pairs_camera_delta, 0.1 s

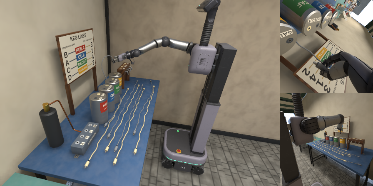R -224 -278 1288, -91 4 41, -36 44 -82, 8, tips 10 30 104, 20 51 106, 5 50 106, -8 36 48. Base. Camera 726, 5 -87 -48

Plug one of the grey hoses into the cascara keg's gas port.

position x=-2 y=+7 z=-1 rotation rx=+0.0 ry=+1.0 rz=+1.3 grip=-8 thumb thumb_x=+4 thumb_y=+17 thumb_z=-6 index index_x=-2 index_y=-11 index_z=-4 middle middle_x=+0 middle_y=-8 middle_z=-4 ring ring_x=+0 ring_y=-1 ring_z=+1 | base forward=+0 left=+0 turn_left=+0.0
